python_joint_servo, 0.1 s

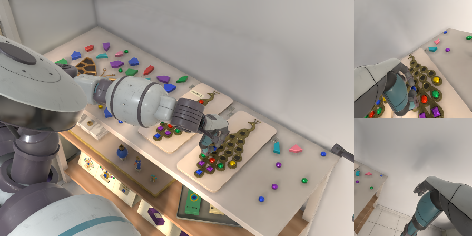R joints -22 112 44 113 73 -52 51, 719 -381 264, 0 0 -100, 100 0 0, 119, tips 21 -14 152, 30 130 154, 6 130 155. L joints 79 43 -70 116 27 -88 79, 691 123 33, 0 0 -100, -98 -22 0, 3, tips 24 -40 134, 30 -71 136, 9 -55 80. Torso joints 448. Base. Camera 2 -543 1083, 45 56 -69, 77 -64 -1
right.servo_j([-0.387, 1.963, 0.775, 1.974, 1.269, -0.901, 0.889])
right.gripper.move(0.119)
right.move_thumb(0.021, -0.014, 0.152)
right.move_index(0.030, 0.130, 0.154)
right.move_middle(0.006, 0.130, 0.155)
left.servo_j([1.377, 0.751, -1.224, 2.029, 0.467, -1.535, 1.376])
left.gripper.move(0.003)
left.move_thumb(0.024, -0.040, 0.134)
left.move_index(0.030, -0.071, 0.136)
left.move_middle(0.009, -0.055, 0.080)
torso.move(0.448)
base.move(0.000, 0.000, 0.000)

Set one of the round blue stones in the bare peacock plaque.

left.servo_j([1.370, 0.742, -1.228, 2.021, 0.455, -1.532, 1.380])
left.gripper.move(0.000)
left.move_thumb(0.026, -0.057, 0.125)
left.move_index(0.030, -0.054, 0.126)
left.move_middle(0.009, -0.055, 0.079)
